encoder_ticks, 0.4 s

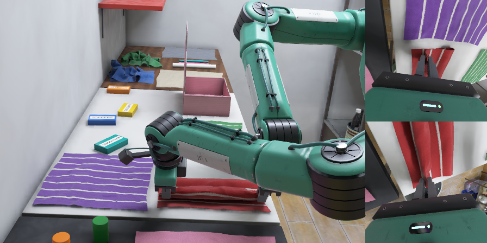R joints 96 -14 -119 85 101 -83 96, 446 111 32, -1 -38 -93, -3 -92 38, 8. L joints 72 30 -83 77 93 -69 40, 679 104 30, -1 -38 -92, -3 -92 38, 8. Torso joints 617. Base. Camera 675 976 570, -3 -93 -38, -100 1 4
3138,1888,696,3016,3202,1107,3142,8,2869,2392,1098,2920,3101,1267,2508,8,617,0,0,2048

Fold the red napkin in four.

3118,1876,703,2990,3192,1069,3139,5,2856,2403,1111,2920,3117,1282,2487,5,616,0,0,2048
